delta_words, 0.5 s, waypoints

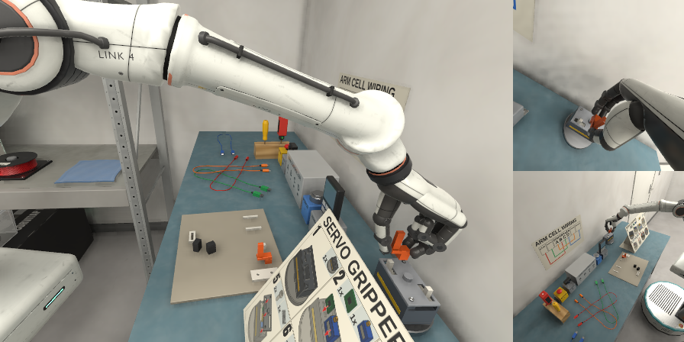R 304 349 394, 3 100 1, 100 -3 5, 32, tips 22 39 176, 34 92 178, 9 93 178, -15 61 80, -31 59 72. Base. Camera 518, 2 44 90, 100 -4 0

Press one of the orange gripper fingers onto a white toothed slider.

R right 44 down 28 near 40 cw 1 tipright 1 close 14t502523493i498489497m500490497r500500500l501500500 B500500500
